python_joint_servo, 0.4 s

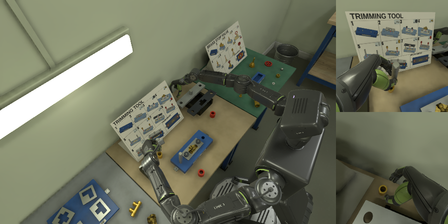R joints 82 21 -87 33 93 -43 23, 748 -199 69, 4 38 -93, 99 -13 -1, 46, tips 15 16 124, 24 77 125, 6 77 125, -10 40 66, -21 39 60. L joints 99 57 -111 87 124 -29 16, 579 208 129, -8 -62 -78, -99 13 0, 12, tips 14 -31 124, 24 -59 125, 6 -58 125, -10 -41 57, -21 -41 52. Torso joints 442. Base. Camera 167 585 1143, 39 -47 -79, -81 -58 -6
right.servo_j([1.433, 0.363, -1.514, 0.569, 1.629, -0.744, 0.401])
right.gripper.move(0.046)
right.move_thumb(0.015, 0.016, 0.124)
right.move_index(0.024, 0.077, 0.125)
right.move_middle(0.006, 0.077, 0.125)
right.move_ring(-0.010, 0.040, 0.066)
right.move_little(-0.021, 0.039, 0.060)
left.servo_j([1.726, 0.989, -1.944, 1.525, 2.171, -0.514, 0.275])
left.gripper.move(0.012)
left.move_thumb(0.014, -0.031, 0.124)
left.move_index(0.024, -0.059, 0.125)
left.move_middle(0.006, -0.058, 0.125)
left.move_ring(-0.010, -0.041, 0.057)
left.move_little(-0.021, -0.041, 0.052)
torso.move(0.442)
base.move(0.000, 0.000, 0.000)

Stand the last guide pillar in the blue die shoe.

right.servo_j([1.433, 0.363, -1.514, 0.568, 1.628, -0.743, 0.401])
right.move_index(0.024, 0.076, 0.125)
right.move_middle(0.006, 0.078, 0.125)
right.move_little(-0.021, 0.039, 0.059)
left.servo_j([1.990, 0.832, -2.300, 1.792, 1.794, -0.225, 0.892])
left.gripper.move(0.000)
left.move_thumb(0.018, -0.055, 0.115)
left.move_index(0.022, -0.046, 0.120)
left.move_middle(0.005, -0.046, 0.120)
left.move_ring(-0.010, -0.042, 0.057)
left.move_little(-0.022, -0.042, 0.051)
